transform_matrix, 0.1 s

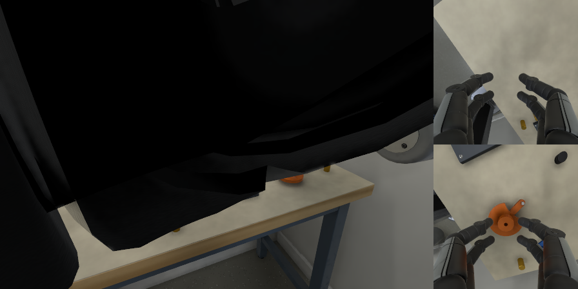R 424 -316 883, 0 0 -100, 84 -55 0, 42, tips 18 -29 147, 18 29 146, -18 28 146, -18 -29 146. L 541 321 922, 0 0 -100, 74 -67 0, 43, tips 18 30 146, 18 -30 146, -18 -30 146, -18 30 146. Base. Camera 64 216 1183, 78 -51 -37, -56 -83 -3
right matrix: 0.548 0.837 0.002 0.424 0.837 -0.548 0.001 -0.316 0.002 0.001 -1.000 0.883; gripper: 0.042; thumb: 0.018 -0.029 0.147; index: 0.018 0.029 0.146; middle: -0.018 0.028 0.146; ring: -0.018 -0.029 0.146
left matrix: 0.672 0.741 -0.005 0.541 0.741 -0.672 -0.003 0.321 -0.005 -0.002 -1.000 0.922; gripper: 0.043; thumb: 0.018 0.030 0.146; index: 0.018 -0.030 0.146; middle: -0.018 -0.030 0.146; ring: -0.018 0.030 0.146
base: 0.000 0.000 0.000

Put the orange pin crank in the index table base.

right matrix: 0.548 0.837 0.002 0.425 0.837 -0.548 0.001 -0.316 0.002 0.001 -1.000 0.874; gripper: 0.035; thumb: 0.018 -0.023 0.147; index: 0.018 0.024 0.146; middle: -0.018 0.023 0.146; ring: -0.018 -0.024 0.147
left matrix: 0.672 0.741 -0.005 0.541 0.741 -0.672 -0.003 0.321 -0.005 -0.001 -1.000 0.922; gripper: 0.044; index: 0.018 -0.030 0.147; middle: -0.018 -0.030 0.147; ring: -0.018 0.030 0.147
